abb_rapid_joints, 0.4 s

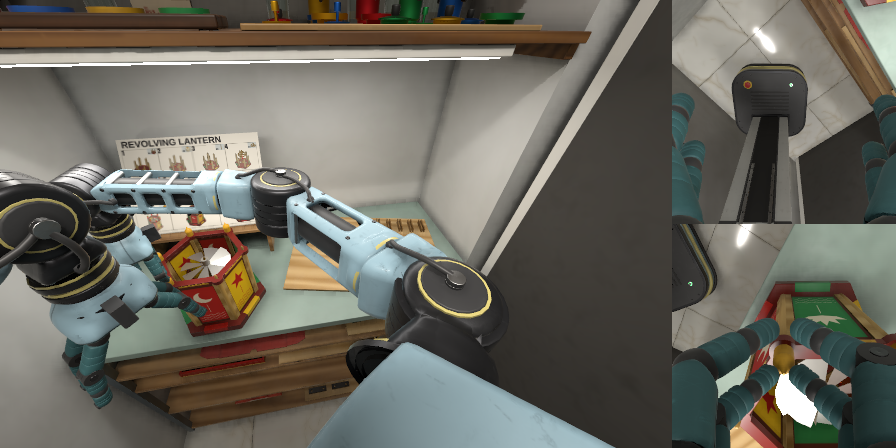R joints 90 22 -84 59 -94 95 -125, 599 -160 1036, 0 -1 -100, 95 -32 0, 6, tips 19 -10 131, 19 12 131, -19 11 131, -19 -12 131. L joints 101 2 -83 84 -80 98 -6, 403 -80 1115, 0 0 -100, 0 -100 0, 112, tips 19 66 131, 19 -66 131, -19 -66 131, -19 66 131. Torso joints 745. Base. Head -60 39. Camera 98 -75 1456, 39 -67 -63, -86 -50 0
T_ROB_R: MoveAbsJ [89.7,22.3,-84.2,58.9,-93.7,94.9,-124.9], vmax, fine, tool0;
T_ROB_R: g_MoveTo 6.0;
T_ROB_R: Set_thumb [18.5,-10.4,131.1];
T_ROB_R: Set_index [18.6,11.8,130.8];
T_ROB_R: Set_middle [-18.6,11.1,130.9];
T_ROB_R: Set_ring [-18.6,-11.6,131.1];
T_ROB_L: MoveAbsJ [100.6,1.6,-82.9,84.1,-80.2,98.4,-6.1], vmax, fine, tool0;
T_ROB_L: g_MoveTo 111.7;
T_ROB_L: Set_thumb [18.6,66.1,131.0];
T_ROB_L: Set_index [18.6,-66.1,131.0];
T_ROB_L: Set_middle [-18.6,-66.1,131.0];
T_ROB_L: Set_ring [-18.6,66.1,131.0];
Set_torso [745.5];
Set_base [0.0,0.0,0.0];
Set_head [-59.8,39.2];

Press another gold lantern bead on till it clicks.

T_ROB_R: MoveAbsJ [88.8,22.4,-84.5,58.8,-94.1,93.9,-125.0], vmax, fine, tool0;
T_ROB_R: g_MoveTo 0.0;
T_ROB_R: Set_thumb [18.5,-5.1,129.3];
T_ROB_R: Set_index [18.6,4.2,128.2];
T_ROB_R: Set_middle [-18.6,3.7,128.0];
T_ROB_R: Set_ring [-18.6,-3.4,128.1];
T_ROB_L: MoveAbsJ [100.6,1.6,-82.9,84.0,-80.2,98.4,-6.2], vmax, fine, tool0;
Set_base [0.1,-0.1,0.0];
Set_head [-59.6,39.2];
